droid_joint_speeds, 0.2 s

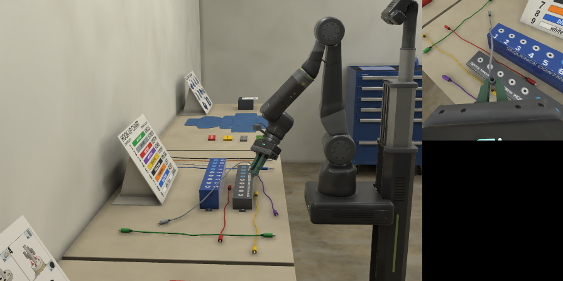R joints 1 13 124 66 28 -99, 379 61 905, 47 42 -78, 65 -76 -1, 13. Torso joints 406. Base. Camera 377 1846 1487, 9 -96 -25, -100 -8 -2

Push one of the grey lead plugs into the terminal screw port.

[1.00, 0.19, 0.27, 1.58, 0.06, -1.68, 1.00, 0.000, 0.000, 0.000, 0.00]
